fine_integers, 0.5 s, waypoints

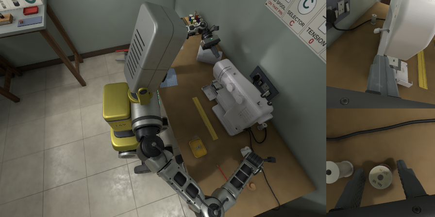R 564 -308 36, 41 4 -91, 11 -99 0, 49. L 528 317 204, 32 -88 -34, -94 -34 0, 0. Base. Camera 73 -360 923, 8 45 -89, 99 -15 1
56357,-30758,3587,-30467,-1623,-6489,4887,52827,31694,20449,17545,-12222,12324,0,0,0,0

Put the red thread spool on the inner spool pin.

56370,-30828,3607,-30412,-1658,-6684,2023,52878,31600,20446,17544,-12221,12323,0,-2,2,1
